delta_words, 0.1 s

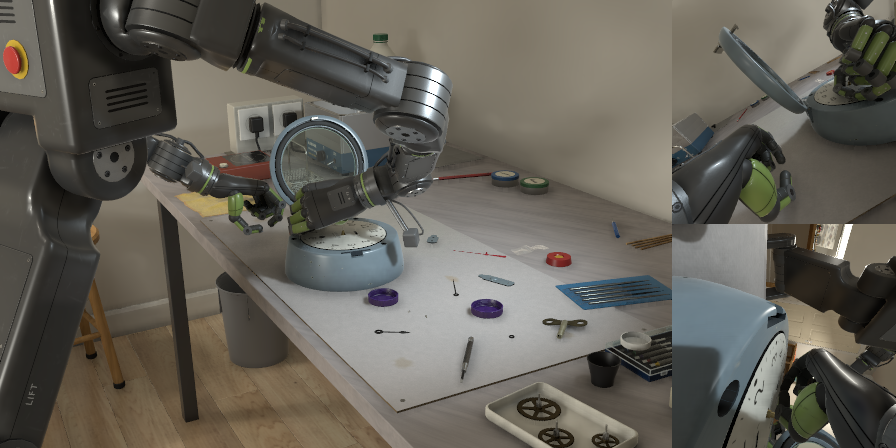R -80 487 1375, -54 54 65, -79 -7 -60, 0, tips 17 39 106, 20 52 108, 6 44 71, -10 40 64, -21 39 58. L -151 529 1493, 36 93 -8, -88 31 -37, 3, tips 17 -34 107, 18 -60 107, 6 -43 74, -10 -40 66, -21 -39 59. Base. Camera 554, -1 33 94, 100 4 0

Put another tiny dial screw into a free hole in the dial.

R right 1 up 3 near 1 tipaway 0t501499500i499501499m500500500r500500500l501500500 L right 0 open 1t500500500i500500500m500500499r500500500l500500500
